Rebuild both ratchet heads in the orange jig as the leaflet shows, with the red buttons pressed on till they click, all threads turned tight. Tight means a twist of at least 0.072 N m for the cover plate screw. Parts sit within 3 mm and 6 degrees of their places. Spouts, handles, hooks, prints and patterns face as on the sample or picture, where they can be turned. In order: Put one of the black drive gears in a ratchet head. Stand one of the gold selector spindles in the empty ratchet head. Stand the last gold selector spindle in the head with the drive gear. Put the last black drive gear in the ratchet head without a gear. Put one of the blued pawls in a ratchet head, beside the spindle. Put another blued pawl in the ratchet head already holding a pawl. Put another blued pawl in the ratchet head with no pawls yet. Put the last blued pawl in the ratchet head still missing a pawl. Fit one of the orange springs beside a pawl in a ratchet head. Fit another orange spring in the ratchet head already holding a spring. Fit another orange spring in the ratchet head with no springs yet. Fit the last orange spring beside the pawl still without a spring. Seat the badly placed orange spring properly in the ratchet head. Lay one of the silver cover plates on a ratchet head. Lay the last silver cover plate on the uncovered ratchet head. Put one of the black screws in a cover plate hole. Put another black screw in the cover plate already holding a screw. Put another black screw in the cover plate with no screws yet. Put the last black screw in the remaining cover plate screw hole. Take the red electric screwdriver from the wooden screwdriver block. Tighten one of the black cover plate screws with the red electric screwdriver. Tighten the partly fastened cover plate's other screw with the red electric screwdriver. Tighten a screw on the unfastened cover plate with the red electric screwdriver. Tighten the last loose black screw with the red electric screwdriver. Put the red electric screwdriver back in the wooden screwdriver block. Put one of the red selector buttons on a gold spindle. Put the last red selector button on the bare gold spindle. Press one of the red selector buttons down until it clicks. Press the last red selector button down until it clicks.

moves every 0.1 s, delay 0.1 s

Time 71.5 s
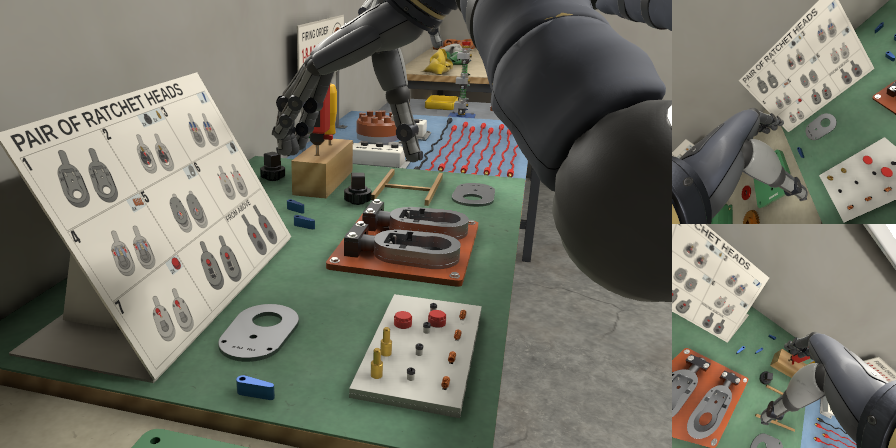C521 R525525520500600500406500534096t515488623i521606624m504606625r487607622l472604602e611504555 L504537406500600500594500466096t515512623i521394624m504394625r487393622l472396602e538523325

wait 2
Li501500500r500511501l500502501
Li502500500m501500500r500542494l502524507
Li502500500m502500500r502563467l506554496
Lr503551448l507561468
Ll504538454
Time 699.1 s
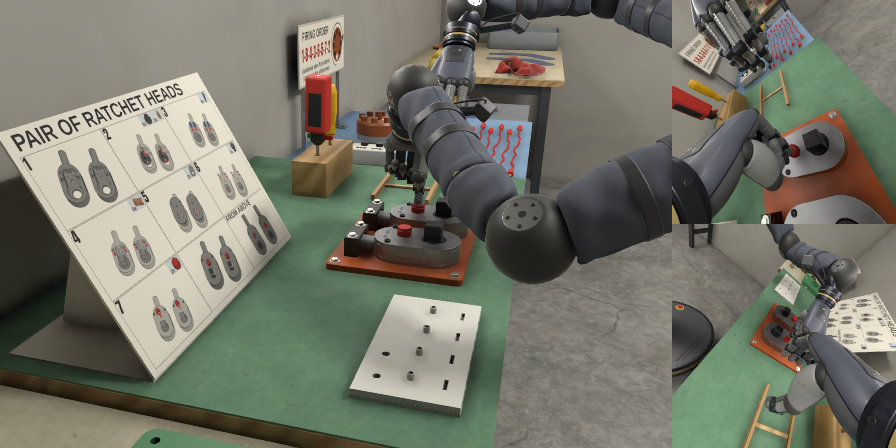C521 R554564545500600500468500405068t515505624i521588626m504588625r488588622l473591609e633510592 L533586507499600503488503401000t521456580i518455624m506457575r490460567l478461560e550565411

hold
L499521495
L499518495
L499513497
L499506498i499495502
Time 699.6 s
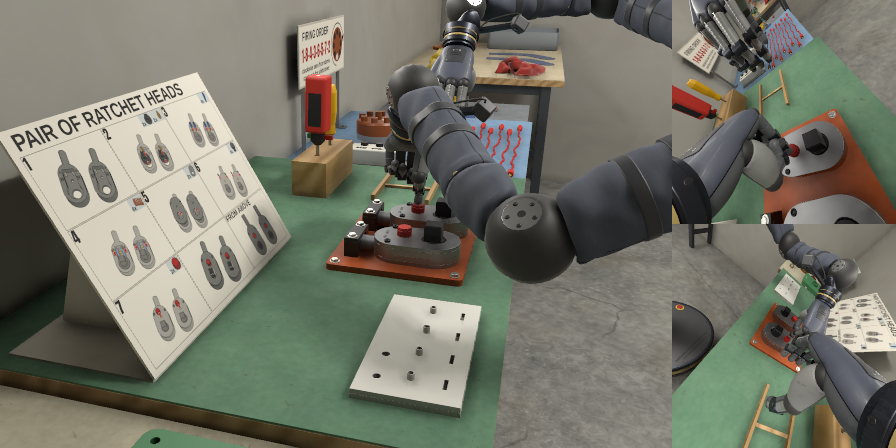C521 R554564545500600500468500405068t515505624i521588626m504588625r488588622l473591609e633511592 L533586507499600502488502401000t521456580i518454624m506457575r490460567l478461560e550564411

L499500499
L499494499
L500491500
L501491501i501500500
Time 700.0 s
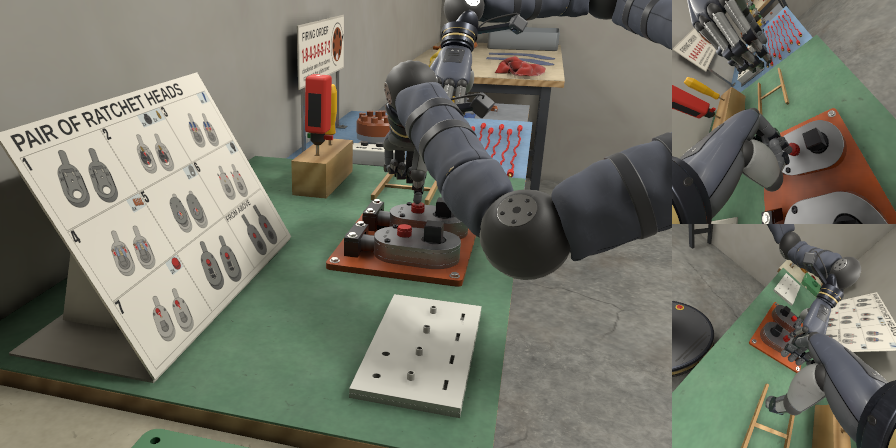C521 R553564545500600500468500405068t515505624i521588626m504588625r488588622l473591609e633510592 L532584506500600500488500401000t521456580i517450625m506457575r490460567l478461560e549563412

Li500501500
Li500501500
hold
hold
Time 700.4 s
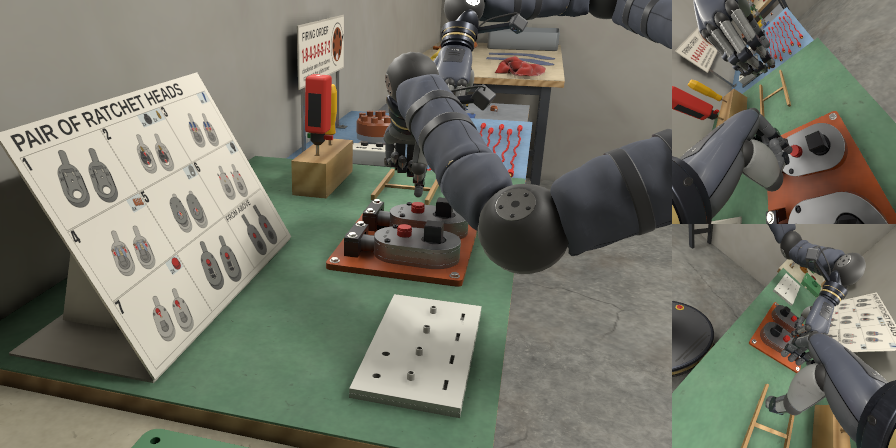C521 R554564545500600500468500405068t515505624i521588626m504588625r488588622l473591609e633510592 L532583506500600500488500401000t521456580i517452625m506457575r490460567l478461560e549562412

L499500497
L498499493
L495500483
L491500472
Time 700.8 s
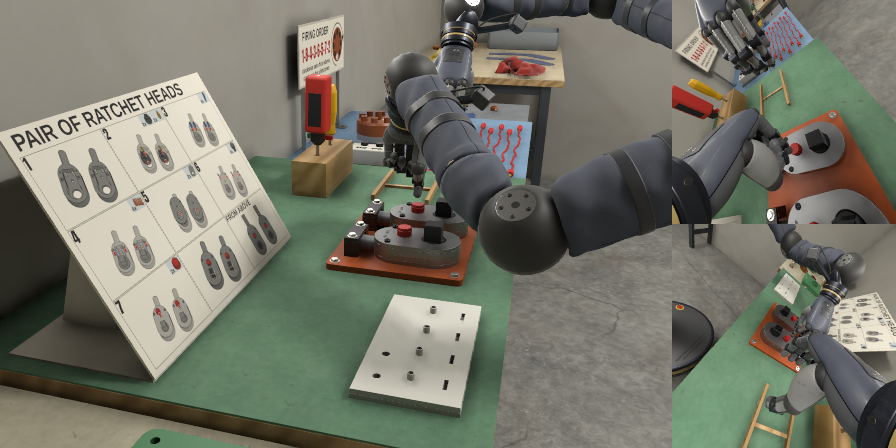C521 R554564545500600500468500405068t515505624i521588626m504588625r488588622l473591609e633510592 L532582505500600500488500401000t521456580i517453624m506457575r490460567l478461560e549562409

L488500462
L488500458
L489500461
L491500468i500499500
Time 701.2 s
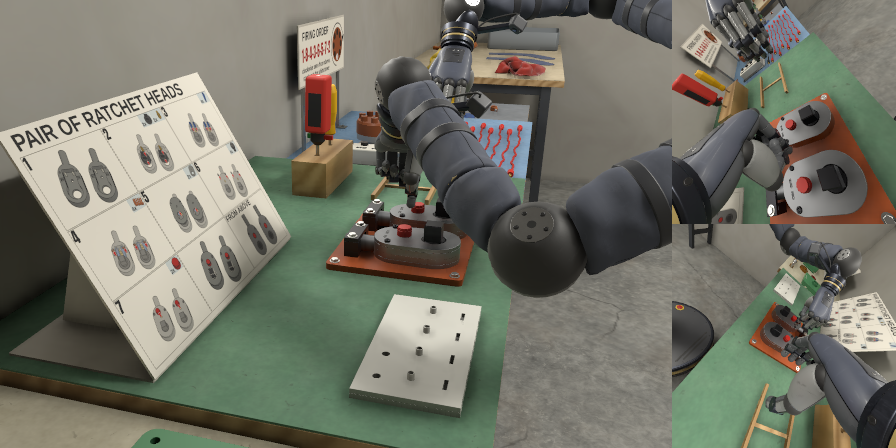C521 R554564545500600500468500405068t515505624i521588626m504588625r488588622l473591609e633510592 L526582487500600500488500401000t521456580i517453624m506457575r490460567l478461560e550563396

L494501479
L497500489
Li500498501
Li500498501
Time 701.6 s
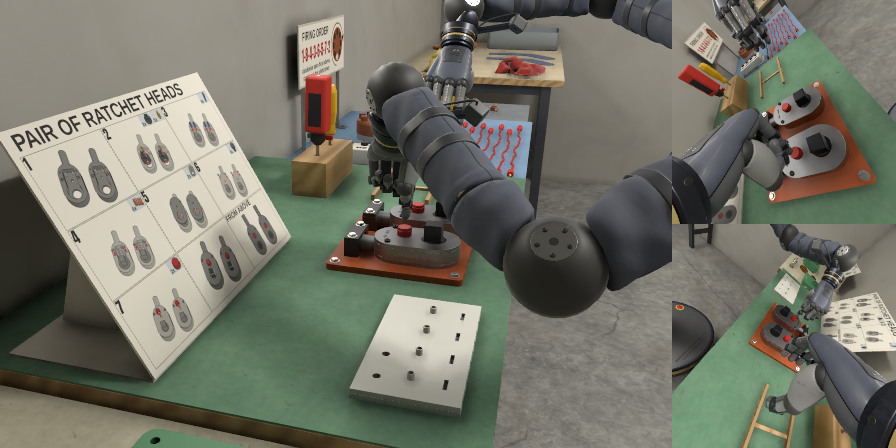C521 R554564545500600500468500405068t515505624i521588626m504588625r488588622l473591609e633510592 L525582480500600500488500401000t521456580i518454624m506457575r490460567l478461560e551563391

L500500500
hold
hold
L500502500
L499505500
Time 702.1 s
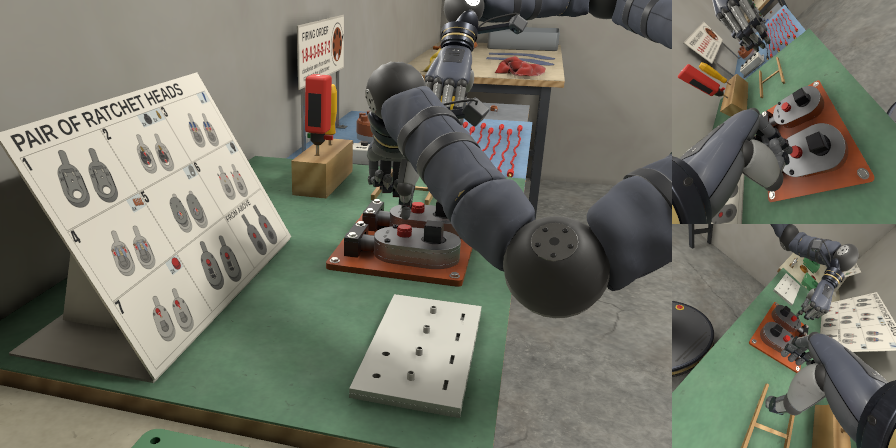C521 R554564545500600500468500405068t515505624i521588626m504588625r488588622l473591609e633510592 L525582480500600500488500401000t521456580i518452624m506457575r490460567l478461560e551563391

L499508500
L499509499
L500509499
L500508498
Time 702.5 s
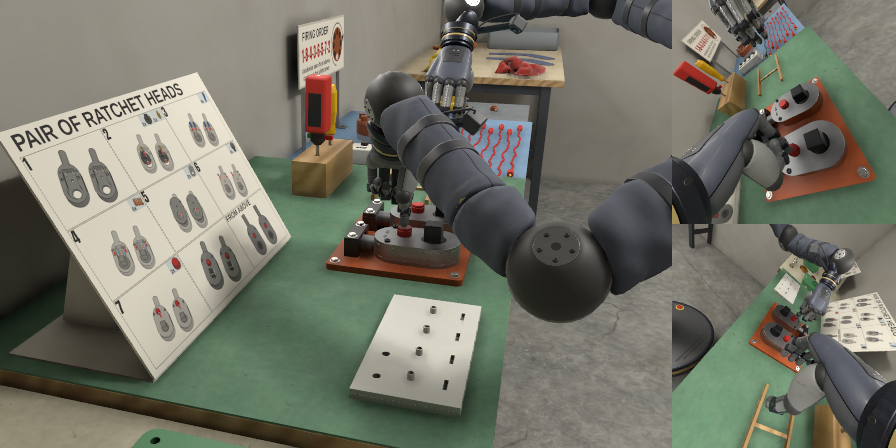C521 R554564545500600500468500405068t515505624i521588626m504588625r488588622l473591609e633510592 L524585481500600501488501401000t521456580i518453624m506457575r490460567l478461560e552565391

L500511497i499499500
L499515497
L499518496
L498520495i499495502
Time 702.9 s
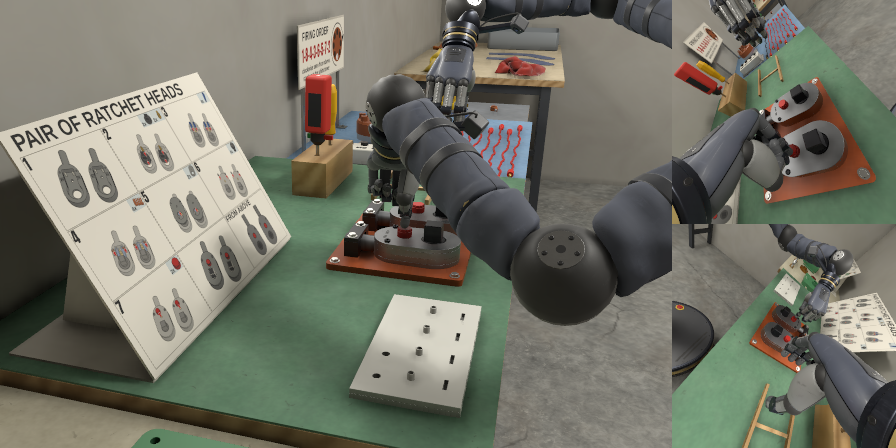C521 R554564545500600500468500405068t515505624i521588626m504588625r488588622l473591609e633510592 L524586481499600502488502401000t521457580i518456623m506457575r490460567l478461560e552565390

L498522495i498493502
L498523494
L498524494
hold
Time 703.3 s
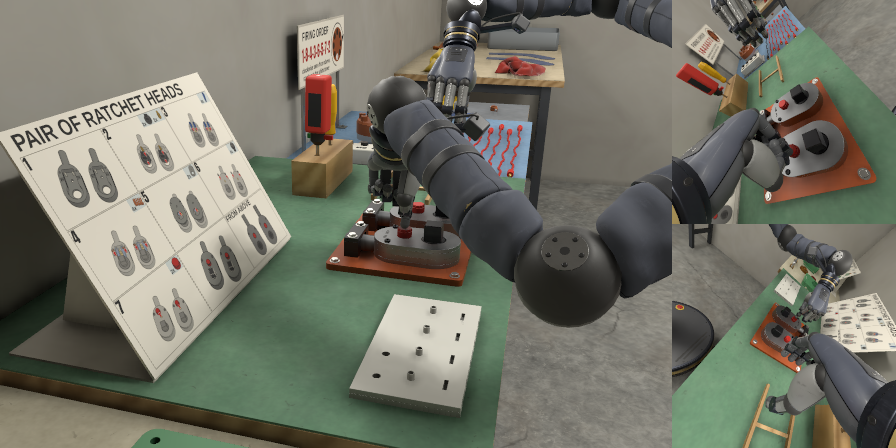C521 R555564545500600500467500405068t515505624i521588626m504588625r488588622l473591609e633510592 L524586481499600503488503401000t521457581i518456623m506457575r490460567l478461560e552566390

hold
L498521495i498492503
L498518496
L498513497i498491503
L498507498
L499500499i499493502
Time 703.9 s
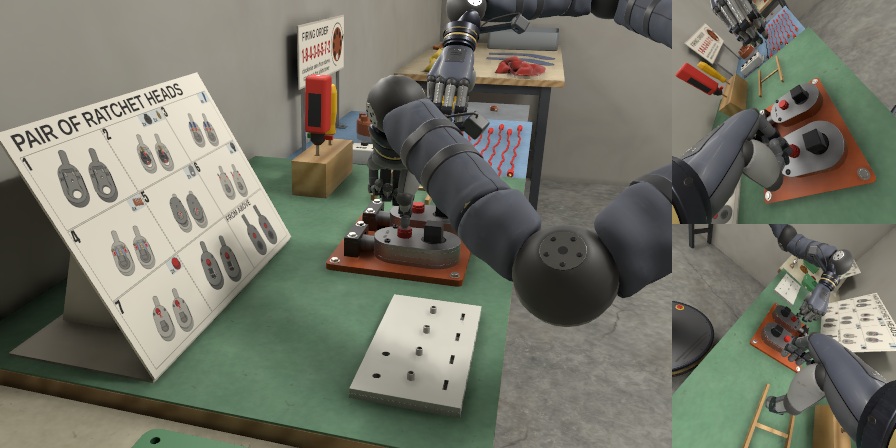C521 R554564545500600500468500405068t515505624i521588626m504588625r488588622l473591609e633511592 L524586480500600501488501401000t521456580i517454624m506457575r490460567l478461560e552565390

L499495500i498493502
L499492502
L500491501i500501500
L501495500i501504499
